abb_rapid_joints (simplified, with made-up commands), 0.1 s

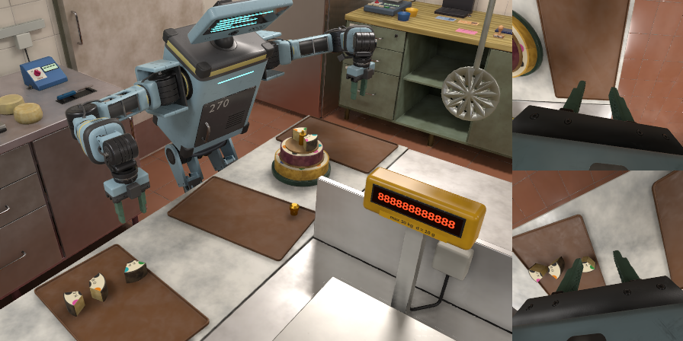R joints 122 83 -92 81 90 -99 -2, 423 -616 155, 0 0 -100, -1 100 0, 56. L joints 120 71 -79 111 99 -106 41, 425 384 212, 0 0 -100, 1 100 0, 44. Torso joints 448. Base. Camera 1477 -1093 1003, -63 56 -54, 67 74 -1
T_ROB_R: MoveAbsJ [122.4,82.8,-92.1,81.3,90.2,-98.8,-1.8], v10, fine, tool0;
T_ROB_R: g_MoveTo 56.2;
T_ROB_L: MoveAbsJ [119.9,70.8,-79.3,110.7,99.3,-106.1,40.8], v10, fine, tool0;
T_ROB_L: g_MoveTo 43.9;
Set_torso [447.9];
Set_base [0.0,0.0,0.0];

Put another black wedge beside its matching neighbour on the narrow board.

T_ROB_R: MoveAbsJ [117.7,83.1,-92.7,70.9,89.4,-93.1,-8.1], v500, fine, tool0;
Set_base [0.0,-0.2,0.0];
